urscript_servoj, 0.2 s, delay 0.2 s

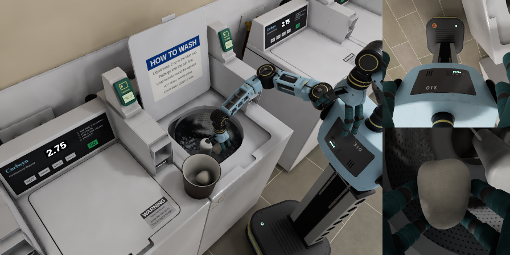R joints 53 69 -78 90 -97 74 -89, 411 -394 863, -14 6 -99, 31 -94 -10, 45, tips 18 -31 131, 19 30 131, -19 20 129, -19 -18 129. L joints 162 4 -106 62 -20 115 -25, 286 -9 1467, 0 0 -100, 0 -100 0, 112, tips 19 66 131, 19 -66 131, -19 -66 131, -19 66 131. Torso joints 786. Camera 965 400 2127, -28 -58 -77, -93 35 7
servoj([0.9236, 1.2108, -1.3606, 1.5672, -1.6887, 1.2843, -1.5550]) # right
rq_move(153) # right
set_thumb([0.018, -0.031, 0.131]) # right
set_index([0.019, 0.030, 0.131]) # right
set_middle([-0.019, 0.020, 0.129]) # right
set_ring([-0.019, -0.018, 0.129]) # right
servoj([2.8338, 0.0666, -1.8471, 1.0820, -0.3492, 2.0107, -0.4434]) # left
rq_move(0) # left
set_thumb([0.019, 0.066, 0.131]) # left
set_index([0.019, -0.066, 0.131]) # left
set_middle([-0.019, -0.066, 0.131]) # left
set_ring([-0.019, 0.066, 0.131]) # left
set_torso([0.786])

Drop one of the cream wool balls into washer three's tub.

servoj([0.8928, 1.1810, -1.3741, 1.5279, -1.7076, 1.2346, -1.5614]) # right
rq_move(188) # right
set_thumb([0.018, -0.023, 0.129]) # right
set_index([0.019, 0.017, 0.128]) # right
set_middle([-0.019, 0.019, 0.128]) # right
set_ring([-0.019, -0.016, 0.128]) # right
servoj([2.8343, 0.0671, -1.8469, 1.0831, -0.3486, 2.0107, -0.4427]) # left
